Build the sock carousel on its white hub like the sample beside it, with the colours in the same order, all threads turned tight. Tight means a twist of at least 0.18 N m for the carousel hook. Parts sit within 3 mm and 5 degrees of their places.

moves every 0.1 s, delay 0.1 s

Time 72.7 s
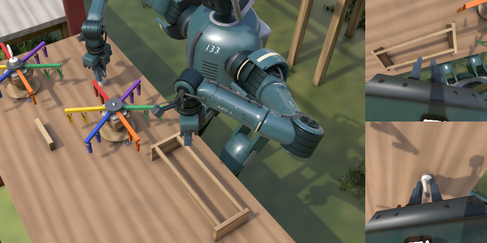C547 R424769556500600500550500587016e435703630 L504732448500600500495500600022e572693419

hold
hold
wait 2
R500496500
R500490500
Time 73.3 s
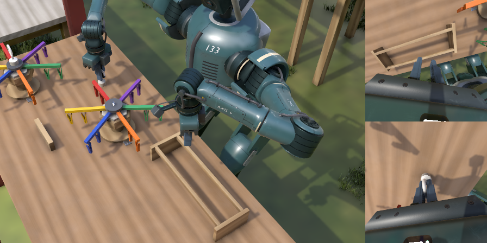C547 R424769556500600500550500587006e435703630 L504732448500600500495500600022e572693419

R501478499
R502465496500499500500
R504454488500496500500
R507449477501493500500e494472478
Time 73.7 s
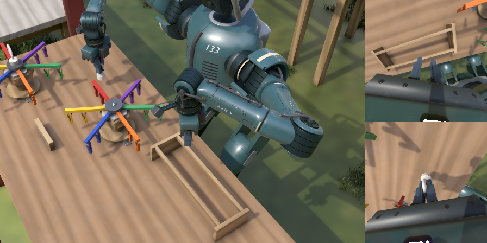C547 R425758555500600500549500587006e436701630 L504732448500600500495500600022e572693419

R512449464501490500500e491464464
R517452453500487500500e491463453
R519464446500485500500e492468447
R520477443500485500500e494474444
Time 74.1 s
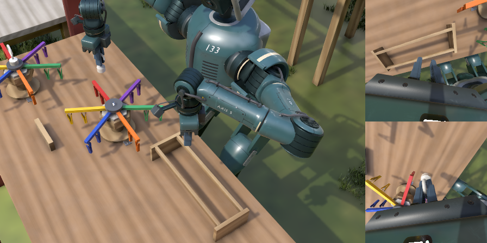C547 R431737538500600500534500594006e433687616 L504732448500600500495500600022e572693419

R520489443499484499500e496482443
R520497443499484499500e498488444
R519501445499485500500
R517501449499486500500
